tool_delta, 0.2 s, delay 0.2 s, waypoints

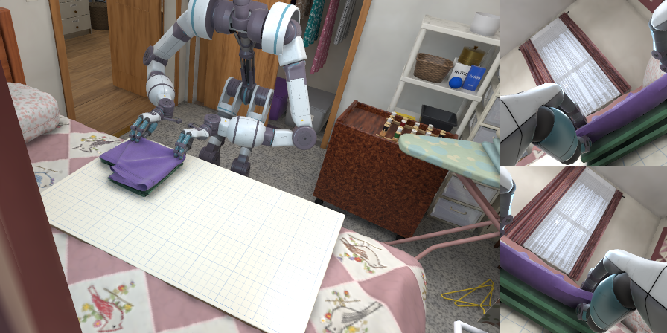R -380 909 1418, -31 64 -70, -26 -77 -59, 4, tips 22 50 151, 30 74 154, 6 75 154. L -180 909 1334, -31 64 -70, 26 77 59, 3, tips 22 -50 151, 30 -73 154, 6 -73 154. Base. Camera 978, 8 57 82, 99 -14 0

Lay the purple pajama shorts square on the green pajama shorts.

R500499500501499500496t502518492i499483494m500493497 L499502498500500500497t502479491i500516494m501507497 B500500500
